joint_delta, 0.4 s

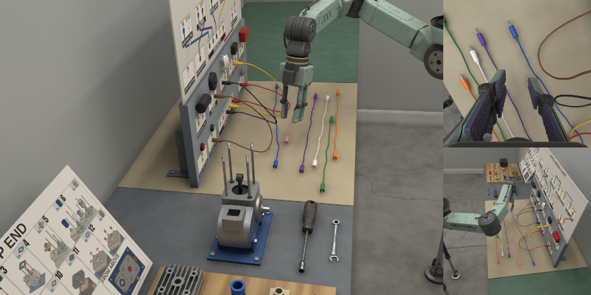R joints 40 109 -82 112 109 -77 7, 670 191 121, 9 20 -97, 91 -42 0, 34. Torso joints 610. Base. Camera 513 1501 812, 24 -82 -52, -97 -23 -8

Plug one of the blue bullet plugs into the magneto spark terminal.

R249499427274501380271500 B500500500
